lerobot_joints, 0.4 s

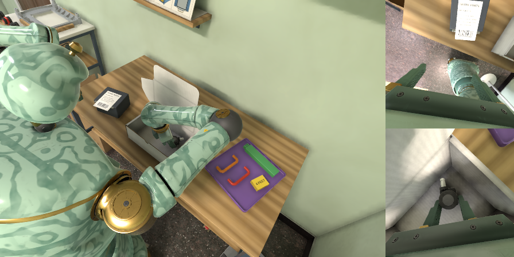R joints 118 21 -117 117 103 -95 168, 492 -113 33, 27 -23 -94, -66 -75 0, 40. L joints 148 72 -106 139 154 -117 106, 361 277 211, 0 0 -100, 0 -100 0, 110. Torso joints 170. Base. Camera 31 -388 779, 59 24 -77, 49 -87 11
{"right_j1.pos": 118.5, "right_j2.pos": 20.6, "right_j3.pos": -117.2, "right_j4.pos": 116.7, "right_j5.pos": 103.3, "right_j6.pos": -95.5, "right_j7.pos": 168.3, "right_grip.pos": 37, "left_j1.pos": 147.8, "left_j2.pos": 71.8, "left_j3.pos": -106.4, "left_j4.pos": 139.5, "left_j5.pos": 154.4, "left_j6.pos": -117.1, "left_j7.pos": 106.4, "left_grip.pos": 100, "t1.pos": 169.5, "forward.pos": 0.0, "left.pos": 0.0, "turn_left.pos": 0.0}

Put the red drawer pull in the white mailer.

{"right_j1.pos": 119.0, "right_j2.pos": 20.7, "right_j3.pos": -117.0, "right_j4.pos": 116.9, "right_j5.pos": 104.0, "right_j6.pos": -95.6, "right_j7.pos": 168.1, "right_grip.pos": 47, "left_j1.pos": 147.8, "left_j2.pos": 71.8, "left_j3.pos": -106.4, "left_j4.pos": 139.5, "left_j5.pos": 154.4, "left_j6.pos": -117.1, "left_j7.pos": 106.4, "left_grip.pos": 100, "t1.pos": 169.5, "forward.pos": 0.1, "left.pos": -0.1, "turn_left.pos": 0.0}
